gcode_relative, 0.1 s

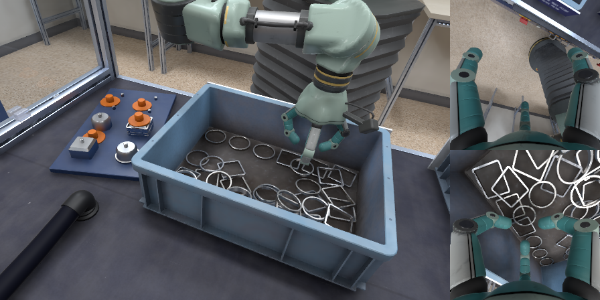R 332 -406 66, 0 -1 -100, -40 -91 1, 48, tips 0 -32 133, 27 16 133, -27 16 133. L 481 108 377, 0 0 -100, 0 -100 0, 142, tips 0 82 147, 71 -41 147, -71 -41 147. Base. Camera 596 -815 443, -60 46 -65, 55 83 7

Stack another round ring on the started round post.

T1 G91 G1 X-0.2 Y0.2 Z-9.8 A0.0 B0.0 C0.0 S48.2
